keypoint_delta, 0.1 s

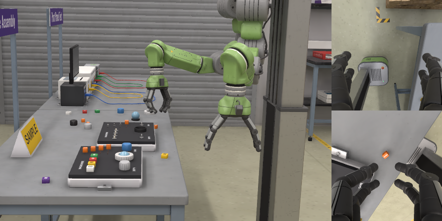R -23 432 2091, 6 99 -12, 88 1 47, 30, tips 18 -23 146, 18 23 146, -18 23 147, -18 -23 146. L 204 391 1400, 0 100 1, -100 0 0, 126, tips 18 74 147, 18 -74 147, -18 -74 147, -18 74 147. Base. Camera 518, 0 20 98, 100 -2 0

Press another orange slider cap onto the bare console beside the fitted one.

R493500496486500513496499483i500501500m500500500r500500500 L500500500 B500500500
